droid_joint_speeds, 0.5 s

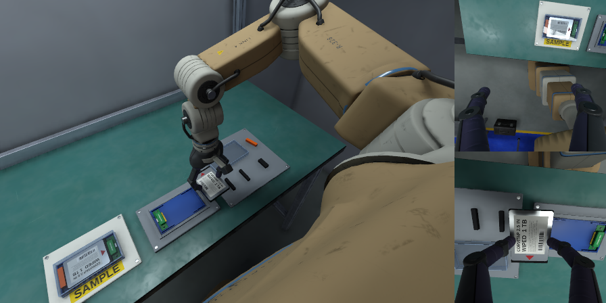R joints 100 36 -115 113 -69 0 81, 348 -260 78, 0 0 -100, 10 99 0, 50, tips 0 -32 146, 0 35 147. L joints 136 32 -106 131 -71 34 -81, 283 213 272, 0 0 -100, 0 -100 0, 126, tips 0 75 146, 0 -74 147. Torso joints 570. Base. Camera 73 -56 579, 47 -47 -75, -70 -71 0

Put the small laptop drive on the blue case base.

[0.06, -0.34, -0.13, -0.16, 0.18, 0.08, -1.39, 0.72, 0.000, 0.000, 0.000, 0.000, 0.000, 0.000, 0.01, 0.00, 0.00, 0.00, 0.00, 0.01, 0.00, 0.00, 0.000, 0.000, 0.000, 0.000, 0.000, 0.000, -0.004, 0.000, 0.000, 0.000]
